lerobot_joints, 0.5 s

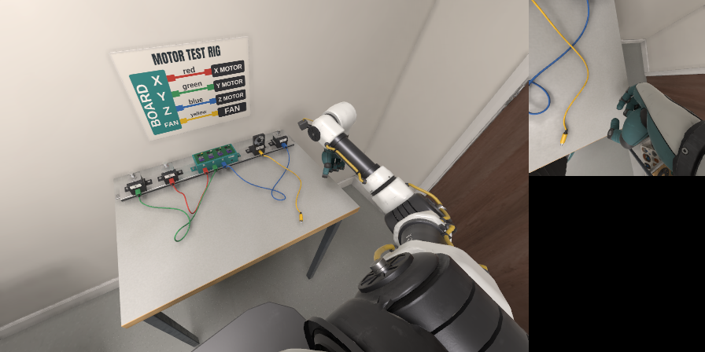R joints 15 56 96 49 -110 57, 369 -516 96, -39 38 -84, 42 -73 -53, 9, tips 17 30 106, 18 64 108, 6 43 74, -10 40 66, -21 39 60. Torso joints 349. Base. Head -34 45. Camera 75 -52 631, 56 -40 -72, -56 -83 2
{"j1.pos": 14.6, "j2.pos": 55.9, "j3.pos": 95.5, "j4.pos": 48.6, "j5.pos": -109.6, "j6.pos": 57.4, "grip.pos": 9, "thumb_x.pos": 17.5, "thumb_y.pos": 29.7, "thumb_z.pos": 106.4, "index_x.pos": 17.9, "index_y.pos": 64.2, "index_z.pos": 107.5, "middle_x.pos": 6.1, "middle_y.pos": 43.5, "middle_z.pos": 74.1, "ring_x.pos": -9.9, "ring_y.pos": 40.1, "ring_z.pos": 66.3, "little_x.pos": -21.3, "little_y.pos": 39.0, "little_z.pos": 59.7, "t1.pos": 349.3, "forward.pos": 0.0, "left.pos": 0.0, "turn_left.pos": 0.0, "pan.pos": -34.3, "tilt.pos": 44.5}

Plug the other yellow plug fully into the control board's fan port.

{"j1.pos": 19.0, "j2.pos": 55.5, "j3.pos": 88.0, "j4.pos": 62.9, "j5.pos": -108.7, "j6.pos": 27.5, "grip.pos": 10, "thumb_x.pos": 17.5, "thumb_y.pos": 29.5, "thumb_z.pos": 106.5, "index_x.pos": 17.9, "index_y.pos": 64.3, "index_z.pos": 107.6, "middle_x.pos": 5.7, "middle_y.pos": 43.6, "middle_z.pos": 73.3, "ring_x.pos": -9.9, "ring_y.pos": 40.1, "ring_z.pos": 66.4, "little_x.pos": -21.1, "little_y.pos": 38.9, "little_z.pos": 59.9, "t1.pos": 349.3, "forward.pos": 0.0, "left.pos": -0.1, "turn_left.pos": 0.0, "pan.pos": -34.3, "tilt.pos": 44.5}
